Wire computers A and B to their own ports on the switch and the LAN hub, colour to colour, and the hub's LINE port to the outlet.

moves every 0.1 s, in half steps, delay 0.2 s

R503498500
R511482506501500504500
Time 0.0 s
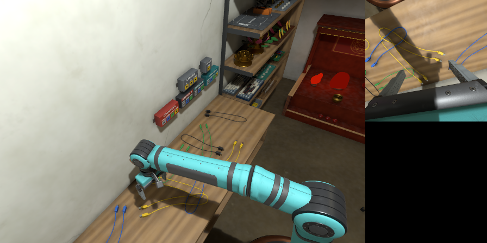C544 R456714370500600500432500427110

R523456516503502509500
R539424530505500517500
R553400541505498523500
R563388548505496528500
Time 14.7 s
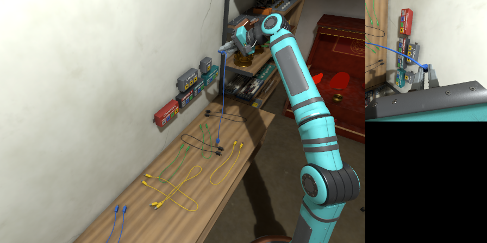C544 R536613476424551540442419493011

R534598586491484519500
R527608573491484521500
R522618563488484520500
R516624549488484522500
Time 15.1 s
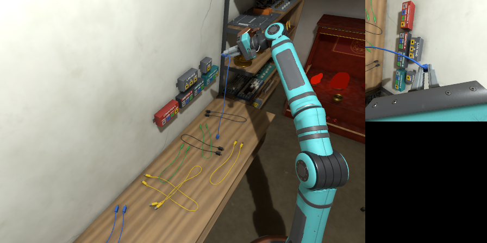C544 R543629494415544530452413491011

R513630541487484524500
R507634532487484526500
R502636525485486526500
R493636519485486528500
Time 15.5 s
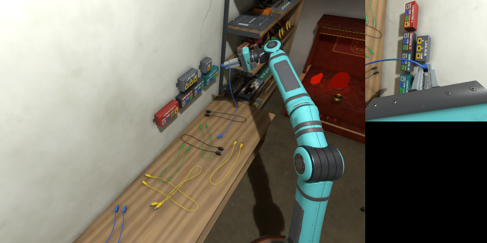C544 R545647501409535520463407493011

R485634516486488528500
R474634515487488529500
R463630515490488529500
R448622521492488528500
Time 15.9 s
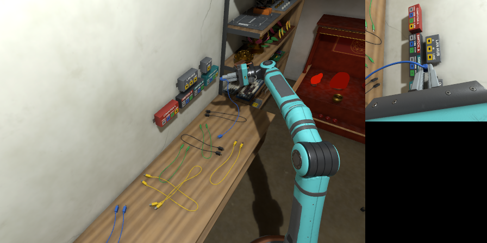C544 R544670505403522511478402499011

R434612530496488528500
R421590539497488523500
R411568545500488516500
R416542547503490510500
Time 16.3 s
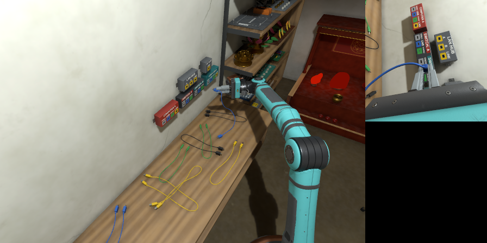C544 R536690509400507504494400502011

R429522540504492504500
R455508525
R479500511
hold
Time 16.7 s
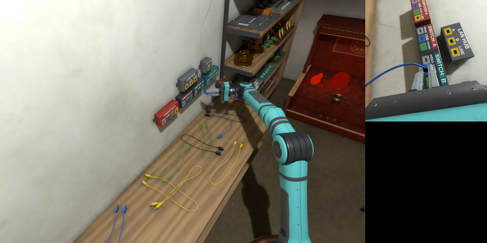C544 R522698517400501498499400501011

R499496499
hold
hold
hold
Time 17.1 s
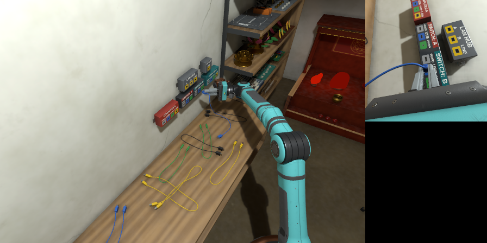C544 R521698518400501498499400501011

hold
R500496494
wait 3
R500496497
hold
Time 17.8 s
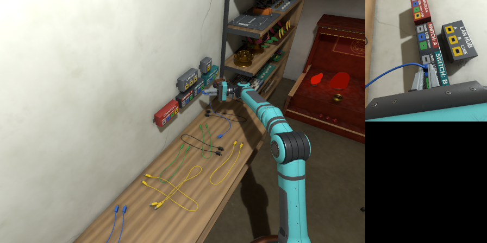C544 R521698518400501498499400501011

hold
R496494501501500501500
R491494505503500503500
R487494509
R486496508
R487496507
R489496506
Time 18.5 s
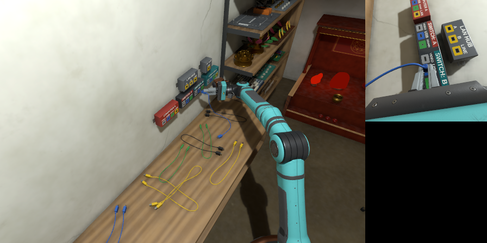C544 R520697519400500497500400500011

R487496506
R485496505500502500500
R482496506
R477498507
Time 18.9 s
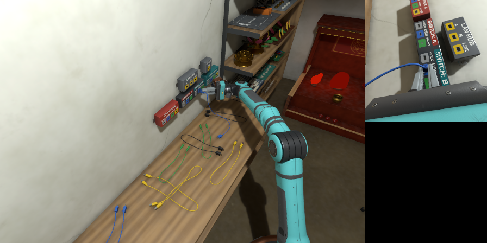C544 R518697520400500497500400500011

R476498509
R476498509
hold
hold
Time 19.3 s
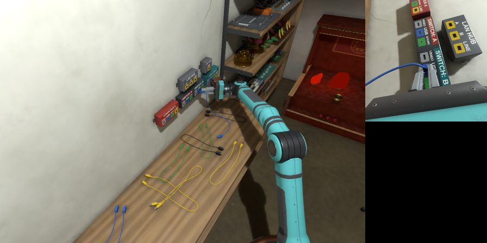C544 R517697521400500497500400500011

R493496501
R503496497500500500500
R504494496
hold
hold
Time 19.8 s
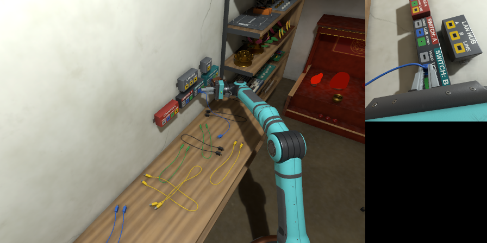C544 R517697521400500497500400500011

hold
R500494496500500500513
hold
R499496496
hold
